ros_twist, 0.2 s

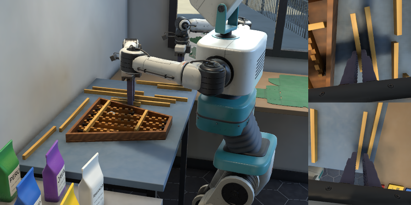R 365 -368 924, 0 0 -100, 20 -98 0, 16. L 492 -79 873, 0 0 -100, 17 -99 0, 10. Base. Camera -285 1523 1617, 35 -85 -39, -92 -39 2

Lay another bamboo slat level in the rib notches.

right_twist: {linear: {x: 0.000, y: 0.000, z: 0.000}, angular: {x: 0.00, y: 0.00, z: 0.00}}
right_gripper: {position: 0.016}
left_twist: {linear: {x: -0.024, y: 0.021, z: 0.126}, angular: {x: 0.00, y: 0.00, z: 0.02}}
left_gripper: {position: 0.000}
cmd_vel: {linear: {x: 0.000, y: 0.000}, angular: {z: 0.00}}
